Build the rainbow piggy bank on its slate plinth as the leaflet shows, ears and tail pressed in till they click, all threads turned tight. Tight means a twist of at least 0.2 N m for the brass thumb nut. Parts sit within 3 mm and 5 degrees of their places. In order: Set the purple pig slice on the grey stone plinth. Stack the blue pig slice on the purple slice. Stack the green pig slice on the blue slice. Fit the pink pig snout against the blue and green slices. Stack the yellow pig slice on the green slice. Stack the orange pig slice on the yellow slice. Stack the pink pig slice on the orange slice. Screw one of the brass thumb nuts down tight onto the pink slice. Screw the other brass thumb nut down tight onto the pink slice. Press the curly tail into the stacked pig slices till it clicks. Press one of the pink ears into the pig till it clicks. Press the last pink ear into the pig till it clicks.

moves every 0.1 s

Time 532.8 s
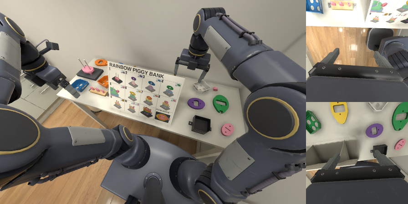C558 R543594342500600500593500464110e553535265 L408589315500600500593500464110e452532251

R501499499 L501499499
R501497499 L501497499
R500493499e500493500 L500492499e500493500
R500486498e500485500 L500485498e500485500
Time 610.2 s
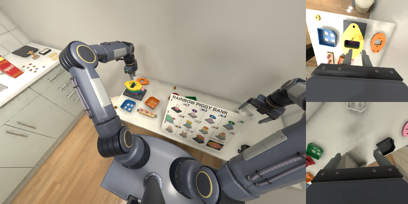C558 R639637312500600500563500422102e588542265 L462647397500600499531501595029e436558328

L513532532
L514536536
L514539535
L513540533
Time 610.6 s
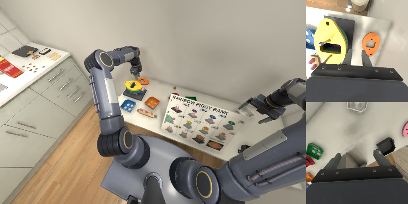C558 R639637312500600500563500422102e588542264 L467663411500600498531502595029e442573341

L510536525
L506530516
L503517507
hold
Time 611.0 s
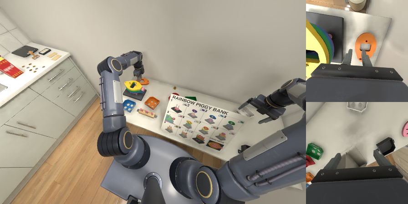C558 R639637312500600500563500422102e588542264 L470674417500600499531501595029e448586348

hold
L500499499501500500500
hold
L499499499
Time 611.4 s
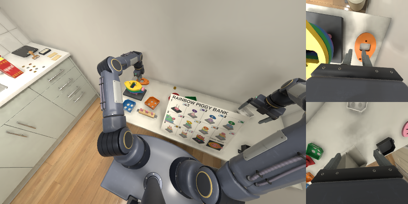C558 R639637312500600500563500422102e588542264 L470674417500600499531501595029e448586348

L499500499
L500510499
L500521499
L500524499500499500500e500518506
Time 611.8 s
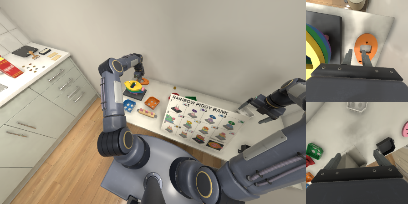C558 R639637312500600500563500422102e588542264 L470680417500600499531501595029e448588349

L500522499
L500520499
L500518499
L500511499
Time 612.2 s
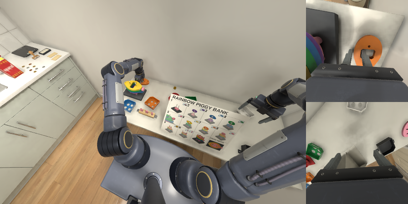C558 R639637312500600500563500422102e588542264 L470688417500600499530501595029e448594351

hold
hold
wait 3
L501499499
hold
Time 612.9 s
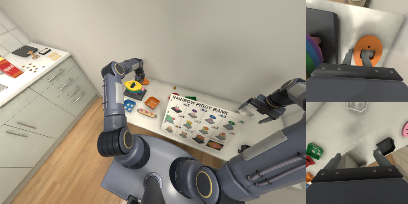C558 R639637312500600500563500422102e588542264 L470688418500600499530501595029e448594351

hold
hold
L500499499500500500471
hold
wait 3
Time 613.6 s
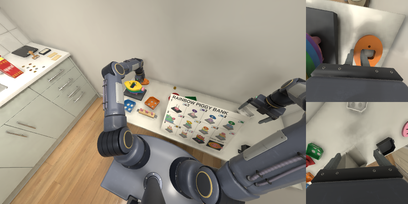C558 R639637312500600500563500422102e588542264 L470688418500600499530501595020e449594351

hold
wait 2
L500481499
L499462498
L499446497
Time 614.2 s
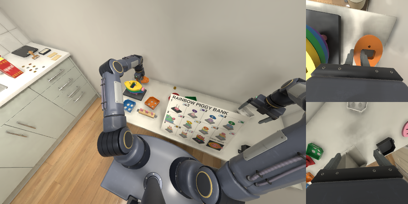C558 R639637312500600500563500422102e588542264 L470681417500600499530500595020e448590349

L498441493
L495441486500501500500e489464483
L490445476
L485454464500501500500
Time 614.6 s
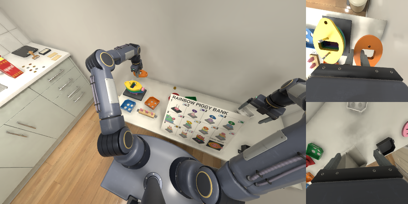C558 R639637312500600500563500422102e588542264 L467655410500600500531500595020e443573342

L482463455500502500500
L479474448499503500500
L478483447
L481490453499502500500
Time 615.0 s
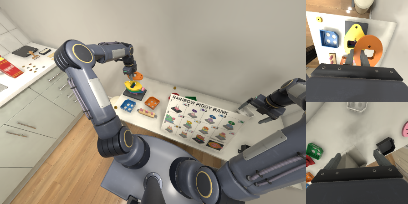C558 R639637312500600500563500422102e588542265 L459645390500600500534500594020e435555325

L485494463e487483472
L492497479e492492485
hold
hold
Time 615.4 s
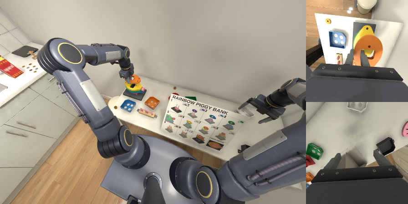C558 R639637312500600500563500422102e588542265 L456644383500600500535501594020e432550317

L500500499
L500501499
L499507499
L500514499500501499500
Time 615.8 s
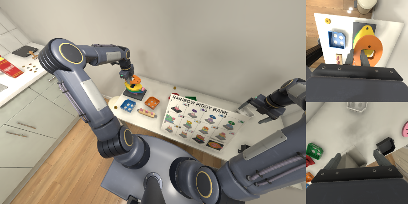C558 R639637312500600500563500422102e588542265 L456646383500600500535501593020e432551318

L500515499
L500512499
L499511499
L500513499
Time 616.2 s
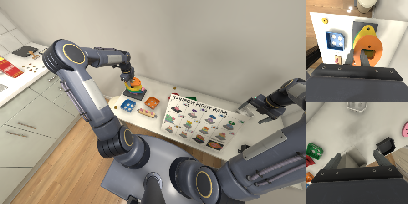C558 R639637312500600500563500422102e588542265 L456652383500600499536500593020e431553320

L500518499
L500521499
L500518499
L500512499
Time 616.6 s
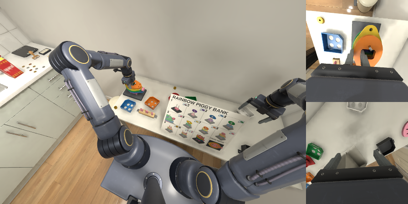C558 R639637312500600500563500422102e588542264 L456660383500600499536501593020e431556323

hold
L500502499
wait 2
L500502499500500500510
L500502499500500500509
hold
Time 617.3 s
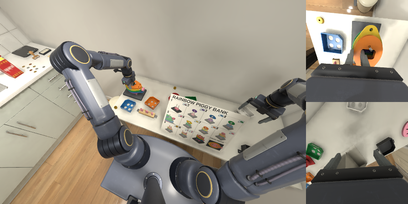C558 R639637312500600500563500422102e588542265 L456660383500600499536501593020e432556324

hold
hold
hold
hold
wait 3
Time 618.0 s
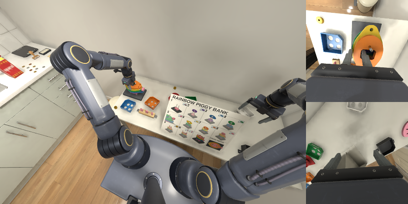C558 R639637312500600500563500422102e588542265 L457661383500600499536501593029e432557324

R513508486500500500462 L497485499
R528517472 L495470500
R538524461 L494456500501500500500
R541526459 L494453500e497486481
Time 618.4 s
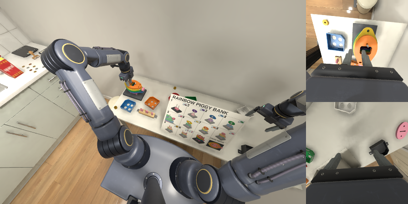C558 R649643303500600500563500422102e594544264 L455650383500600500536500593029e431552319

R541526460 L494459500
R542527459 L494467500
R541526459 L497482499
R541526459
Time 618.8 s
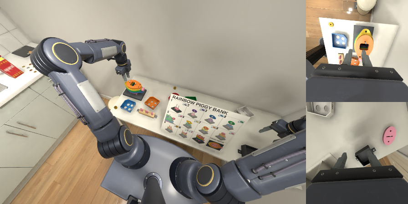C558 R666655286499600500563500422064e606552263 L453637383500600500536500593029e431548314

R541526459 L499499499
R540526460
R540526459
R541526459
